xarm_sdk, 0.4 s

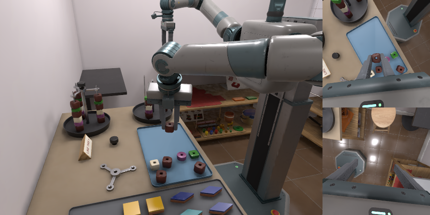R 408 -443 237, 0 0 -100, 0 -100 0, 128. L 591 247 124, -12 -30 -95, -93 37 0, 29. Base. Camera 775 837 496, -23 -87 -44, -97 25 1
right.set_servo_cartesian([408.4, -443.0, 237.0, -179.9, 0.1, 0.0])
right.set_gripper_position(850)
left.set_servo_cartesian([591.1, 246.9, 124.0, 179.9, -18.7, -111.4])
left.set_gripper_position(196)
base.move(0.0, 0.0, 0.0)

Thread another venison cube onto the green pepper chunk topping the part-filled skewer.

right.set_servo_cartesian([408.3, -443.4, 236.7, -179.8, 0.1, 0.0])
left.set_servo_cartesian([597.0, 145.2, 175.9, 180.0, -19.0, -111.4])
left.set_gripper_position(176)
base.move(0.0, -0.2, 0.0)
